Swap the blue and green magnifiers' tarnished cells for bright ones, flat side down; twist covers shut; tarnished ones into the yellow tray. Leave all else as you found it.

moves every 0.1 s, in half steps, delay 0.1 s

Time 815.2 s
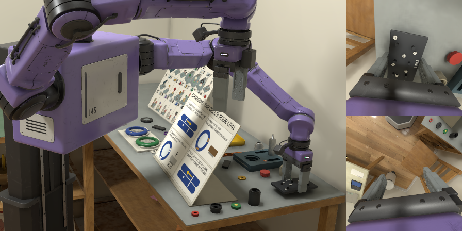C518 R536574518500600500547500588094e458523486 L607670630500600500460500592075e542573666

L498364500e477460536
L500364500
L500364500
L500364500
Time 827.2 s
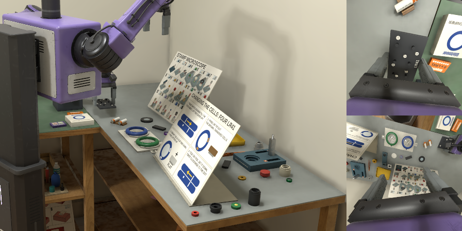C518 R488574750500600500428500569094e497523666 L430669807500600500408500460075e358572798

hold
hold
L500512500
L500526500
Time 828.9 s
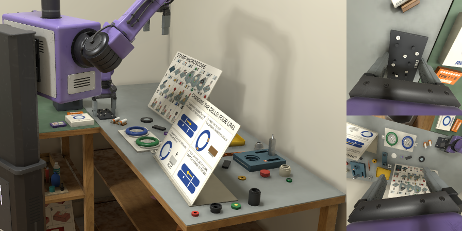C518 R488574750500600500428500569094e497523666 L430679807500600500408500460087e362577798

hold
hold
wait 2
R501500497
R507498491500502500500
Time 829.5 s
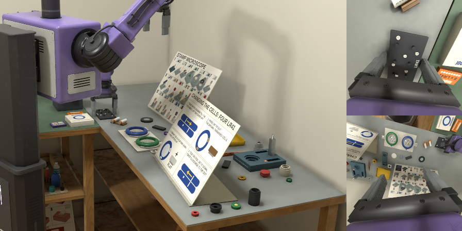C518 R488574750500600500428500569094e497523666 L430679807500600501408500460086e361577798

R519496478497506499500
R535492456497512499500e523506465
R548490436495516498500e533510446
R560490417495522498500e543516429
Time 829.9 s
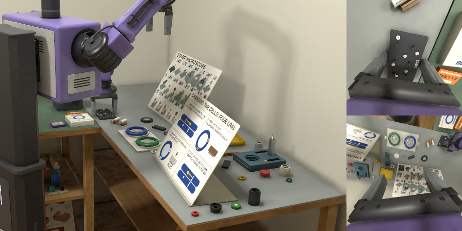C518 R493573744501600499432501573094e500523661 L430679807500600501408500460086e361577798

R568490398492526497500e544520414
R572494382492530497500e547528400
R570496370494534496500e544538388
R566502361495538498500e540548377
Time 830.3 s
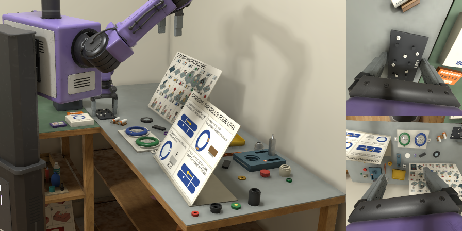C518 R505572725502600495445505583094e509528644 L430679807500600501408500460086e361577798

R559508355495540498500e534558373
R550516352497542497500e525570372
R537524357497544499500e516578376
R524530364499544498500e507588381
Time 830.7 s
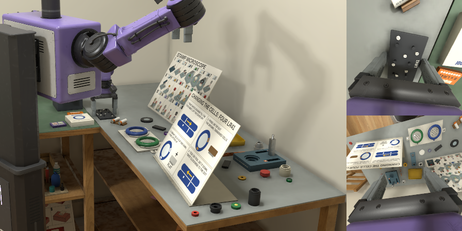C518 R513574703502600494464506593094e513536628 L430679807500600501408500460086e361577798

R512534375502544499500e498594391
R503536387504542499500e488590402
R495536403504540500500e482588415
R490536418504536500500e480584433
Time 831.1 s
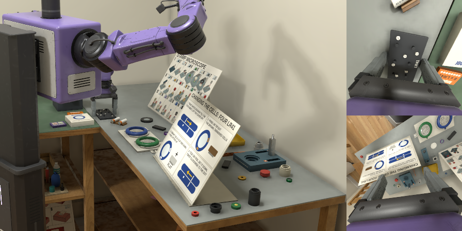C518 R516581680501600497492503600094e512555604 L430679807500600501408500460086e361577798

R485532435504532500500
R484528448503526501500
R485522463503520501500
R491516476503514501500
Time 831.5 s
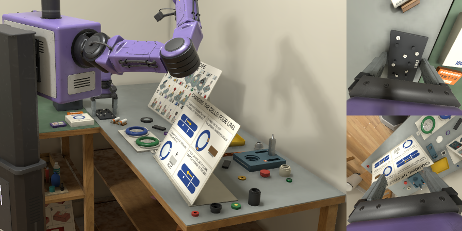C518 R513586670500600499509500600094e509567595 L430679807500600501408500460086e361577798

R495508487
hold
hold
hold
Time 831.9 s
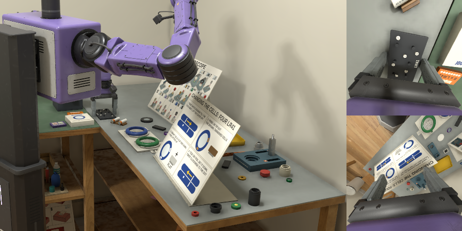C518 R513587669500600500512500599094e508570594 L430679807500600501408500460086e361577798

L500478500
L500454500
R500500500 L500430500
L503424492498502501460
L522442463498506501460
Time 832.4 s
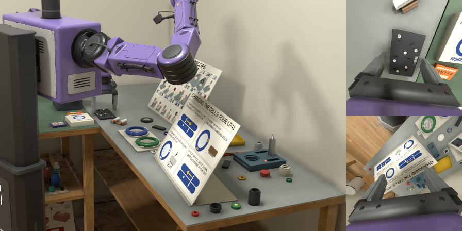C518 R513587669500600500512500599094e508570594 L430671807500600501408501460086e358572798

L544468431498512501460
L562490405500516500473
L569498396500516500500
L569500391500516500500
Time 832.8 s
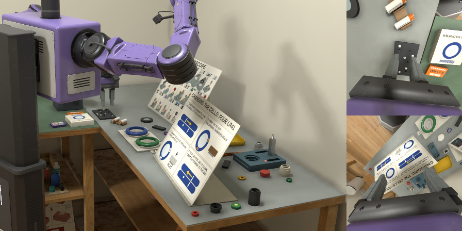C518 R512587669500600500512500599094e508570594 L436665798500600500406500465026e363570798

L569500391500518500500
L567500392500518500500e585512486
L567500392500518500500
L569500391499518498500
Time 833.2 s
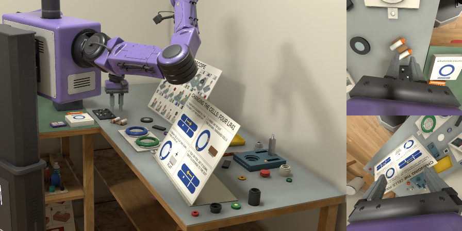C518 R513587669500600500512500599094e508570594 L450665777500600501403500476026e380571796

L570500393499518498500
L570500393499518498500
L566502395500516500500
L560512406500514500500
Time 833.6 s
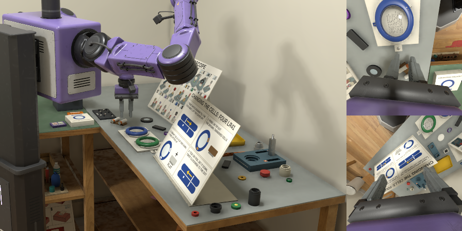C518 R513587669500600500512500599094e508570594 L462666759500600501401500487026e396573790

L550522420500512500500
L532522449
L516512475499504498500
hold
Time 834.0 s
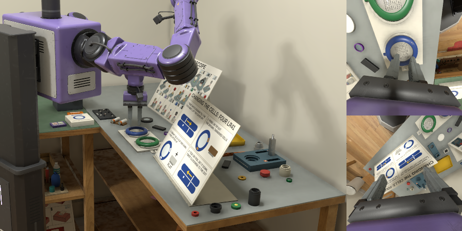C518 R513587669500600500512500599094e508570594 L470669746499600501400499493026e406576784

hold
hold
hold
hold
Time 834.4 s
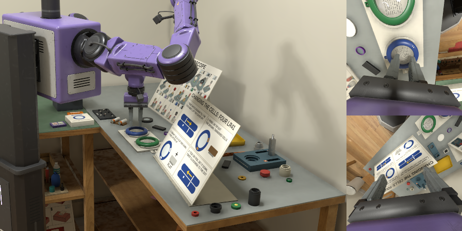C518 R513587669500600500512500599094e508570594 L470669746500600501400500493026e406576784

L501510502
L503522503
L505530502
L507530502
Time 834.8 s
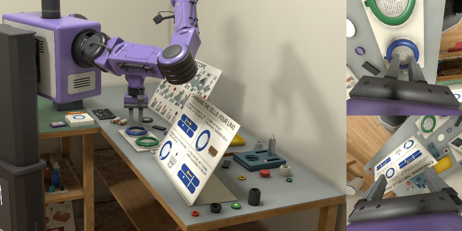C518 R513587669500600500512500599094e508570594 L471671746500600501400500493026e406578783

L504522500
hold
hold
hold
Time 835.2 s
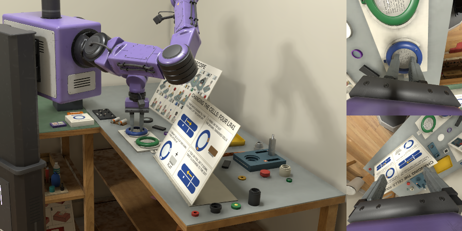C518 R513587669500600500512500599094e508570594 L471674746500600501400500493026e407580782

L500498500500500500516
hold
hold
L500500500
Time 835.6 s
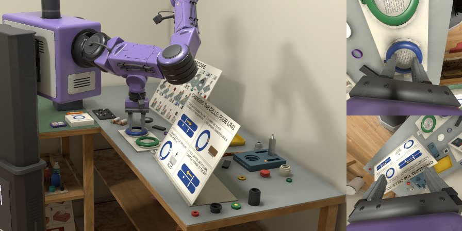C518 R513587669500600500512500599094e508570594 L471674746500600501400500493039e407580782

L500500500500496500500
L500500500500476500500
L500500500500452500500
L500500500500434500500
L499500503500426500500
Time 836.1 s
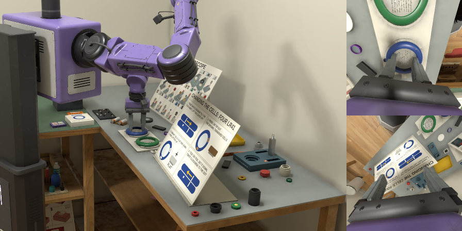C518 R513587669500600500512500599094e508570594 L472674746500600501404500472039e407581783

L499500503500424500500
L499500503500428500500
L498500501500448500500
hold
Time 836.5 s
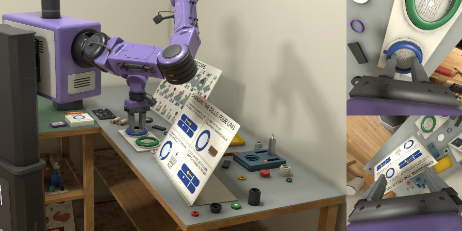C518 R513587669500600500512500599094e508570594 L472674746500600500422500438039e406582783

hold
hold
hold
L499500503500504500500
L499500503500510500500
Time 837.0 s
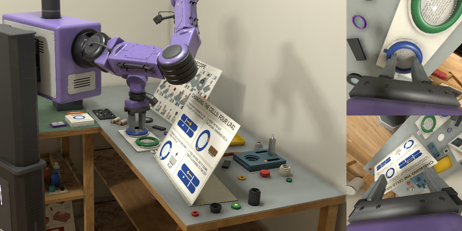C518 R513587669500600500512500599094e508570594 L472674746500600500425500434039e406583783

L499500503500510500500
hold
L500498500
L499496498
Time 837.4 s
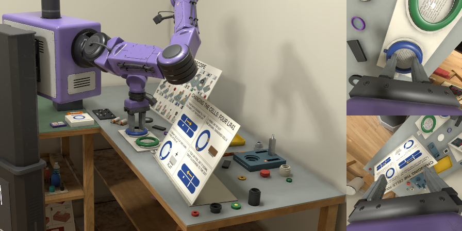C518 R513587669500600500512500599094e508570594 L471674747500600500422500438039e405583783

L499494498e498506501
L500490500
L500486500
L500482500
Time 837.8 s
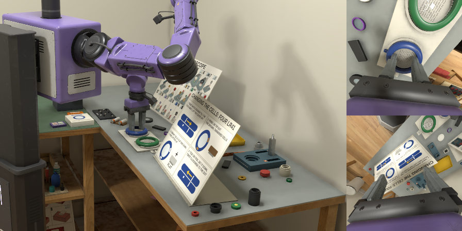C518 R513587669500600500512500599094e508570594 L471673746500600500422500438039e405583783

hold
hold
L500498500
hold
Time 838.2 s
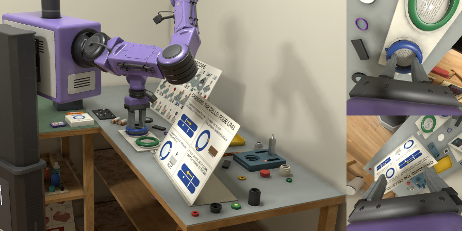C518 R513587669500600500512500599094e508570594 L472671746500600500422500438039e405582784

hold
L495472521
L489448549
L484448586
L476472610
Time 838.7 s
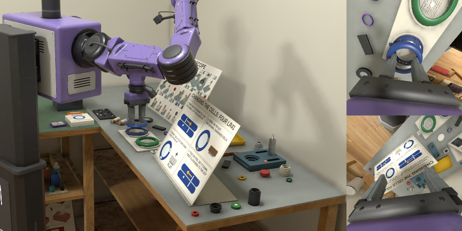C518 R513587669500600500512500599094e508570594 L470665753500600500422500438039e400577787

L474492626
L474498632
L474500632
L474500632
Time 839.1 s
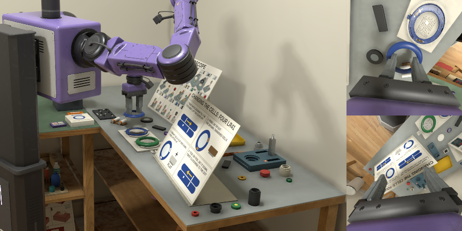C518 R513587669500600500512500599094e508570594 L466664775500600500422500438039e391575792

L474500630
L475502630
L476514619
L480528602
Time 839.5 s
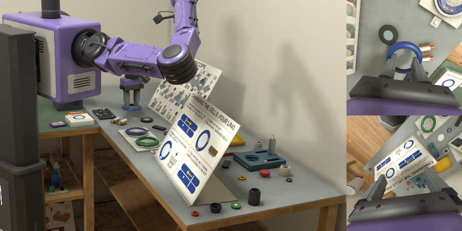C518 R513587669500600500512500599094e508570594 L461664797500600500422500438039e385576794

L486550568
L493564537
L498562511
L501548502
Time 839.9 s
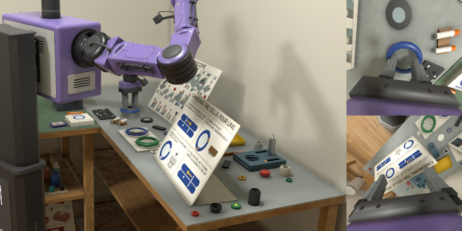C518 R513587669500600500512500599094e508570594 L459674806500600500422500438039e386581794

L501528497
L499514498
hold
hold
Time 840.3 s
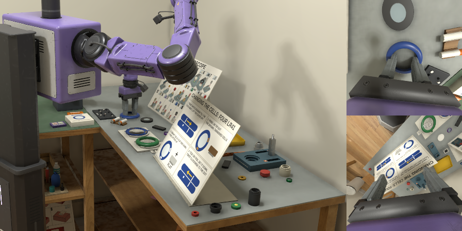C518 R513587669500600500512500599094e508570594 L460677806500600500422500438039e387583793

hold
L500500500500500500490
L500500500500500500490
L500500500500500500497
hold
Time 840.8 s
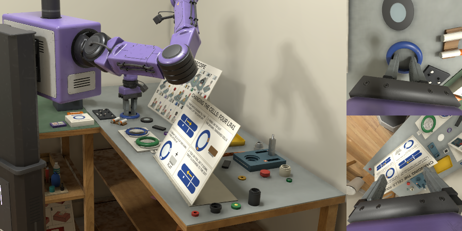C518 R513587669500600500512500599094e508570594 L460678806500600500422500438029e387583793

hold
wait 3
R493526537502490493500 L500470500
R486550574506480487500 L500446500
R479570605508472482500 L501448502
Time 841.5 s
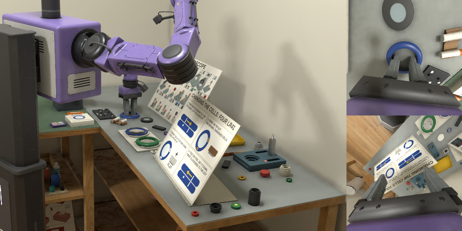C518 R513587670501600500511500599094e508569594 L460677806500600500422500438027e386583793

R475574613512470480500 L498472501
R474576615512468480500
R476576615512468482500
R476576615512466482500
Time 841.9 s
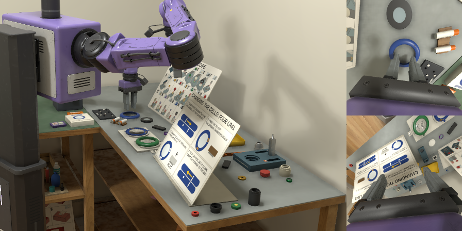C518 R509600688512599505494495600094e513560603 L460670806500600500422500438027e385579794

R475576613514466480500
R470578610514466480500
R464580606514466480500e527490608
R457584600513464478500e523502613
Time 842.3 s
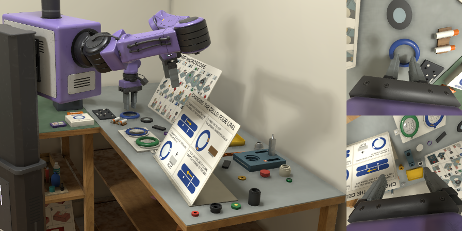C518 R505613707521597514474492596094e519553620 L460670806500600500422500438027e385579794

R453588595513462478500
R446592588515462477500
R441592581515460477500
R433594571514460475500
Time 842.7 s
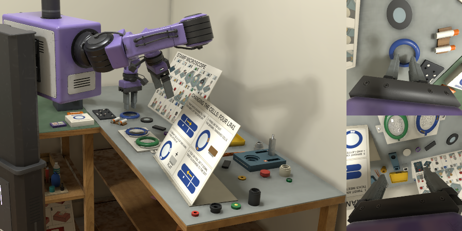C518 R498628724530592526453491588094e522553640 L460670806500600500422500438027e385579794

R430594564514460475500
R426596557514460475500e481546617
R422596554514458475500
R422596552514458475500
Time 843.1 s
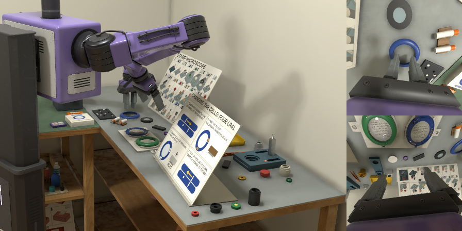C518 R485646736535584541431494572094e519561666 L460670806500600500422500438027e385579794

R425596549513460478500
R437596537511468483500
R454590526508478486500
R473562513505488492500e474550538
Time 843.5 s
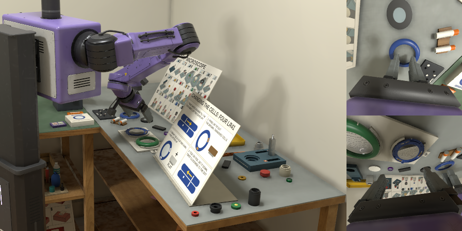C518 R474661744535577553418499557094e513568680 L460670806500600500422500438027e385579794

R487530505503494497500
R496508501
hold
hold
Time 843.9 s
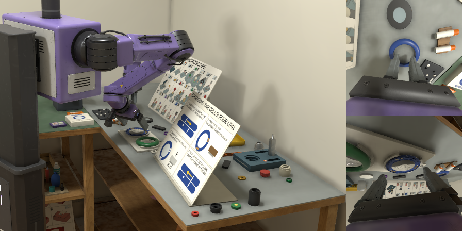C518 R471669745535575557415500552094e509575684 L460670806500600500422500438027e385579794

R500510500
R500520500
R500526500
R500524500
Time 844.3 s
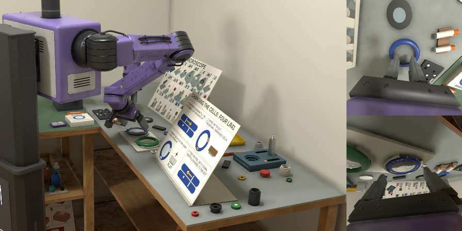C518 R471671745535575557415500552094e509576685 L460670806500600500422500438027e385579794

R500516500
R501508502
R502502506
R506500510
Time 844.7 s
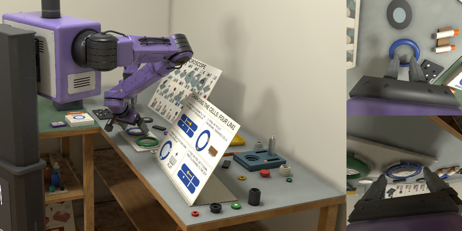C518 R471673746535575557415500552094e508578685 L460670806500600500422500438027e385579794

R510500513
R510500513
R507500512
R505502509
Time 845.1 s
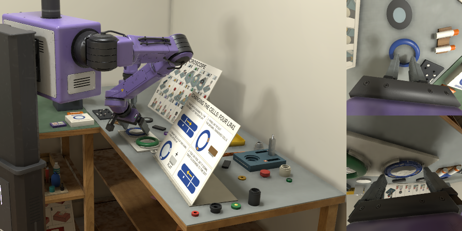C518 R472673748535575557415500552094e509578685 L460670806500600500422500438027e385579794

hold
hold
R501502502502500499486
hold
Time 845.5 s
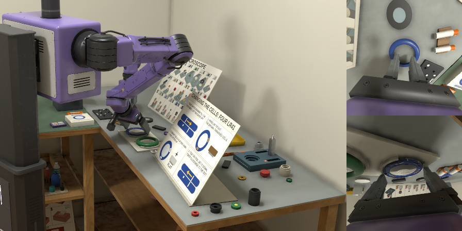C518 R473673748535575557415500552094e509578685 L460670806500600500422500438027e385579794

hold
hold
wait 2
R501488502
R503472503
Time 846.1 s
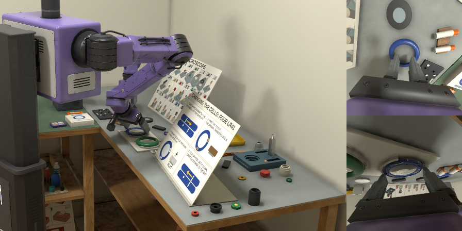C518 R473673748535574557415500552090e509578685 L460670806500600500422500438027e385579794

R507438502501506504500e515464483
R514416497507516506500e520454473
R525420488513536512500
R540444482520552518500
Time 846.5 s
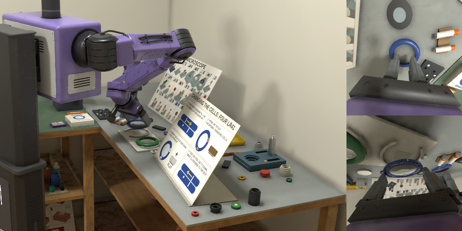C518 R474663748536574557418497557090e511573683 L460670806500600500422500438027e385579794

R550466479525564525500
R553476477525570527500
R555482476525572527500e522520463
R553482475525572527500e520524462
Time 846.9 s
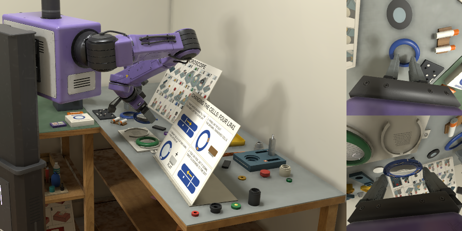C518 R484656744547573550451475583090e515572675 L460670806500600500422500438027e385579794

R553482475525570527500
R552484473527570526500
R553486475527570524500
R551490476525570525500
